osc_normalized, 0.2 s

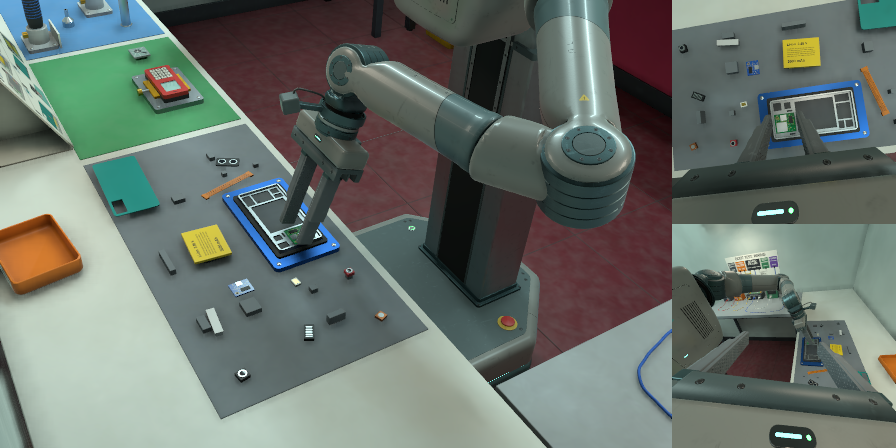R 468 -100 342, -21 91 -37, 96 11 -27, 128. L 521 255 34, 36 0 -93, 0 -100 0, 44. Base. Camera 934 1023 754, -41 -66 -63, -86 50 4

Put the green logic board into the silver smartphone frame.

[0.000, 0.000, 0.000, 0.000, 0.000, 0.000, -1.00, 0.006, 0.001, 0.001, 0.000, 0.000, 0.000, 0.79, 0.000, 0.000, 0.000]
